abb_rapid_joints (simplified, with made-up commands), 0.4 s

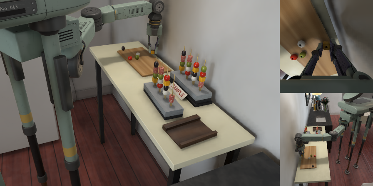R joints -38 99 89 63 82 94 -63, 866 70 57, 0 0 -100, 61 -79 0, 20. Torso joints 597. Base. Camera -249 -710 598, 67 52 -53, 63 -78 4
MoveAbsJ [-38.2,98.8,89.5,63.3,82.3,94.5,-63.0], v10, fine, tool0;
g_MoveTo 20.1;
Set_torso [596.6];
Set_base [0.0,0.0,0.0];

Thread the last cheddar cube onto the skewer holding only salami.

MoveAbsJ [-41.6,105.2,84.4,70.5,77.4,100.0,-62.7], v300, fine, tool0;
g_MoveTo 19.4;
